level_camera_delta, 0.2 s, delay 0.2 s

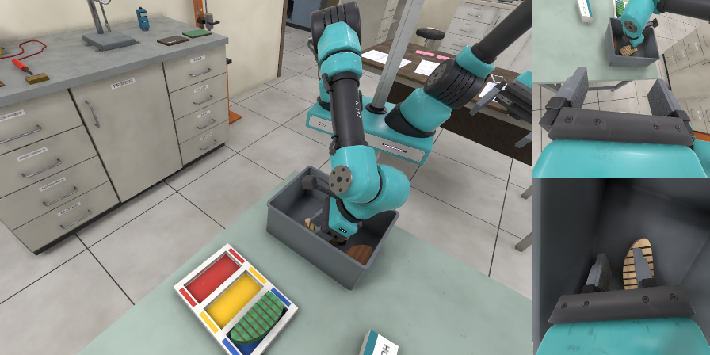R 152 515 385, -45 89 11, 22 -1 98, 36. L 492 259 476, -76 51 -41, -58 -22 79, 94. Camera 1360, 4 68 74, 100 -6 0

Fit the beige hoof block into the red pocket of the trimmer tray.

R504495501500500500515 L500500500
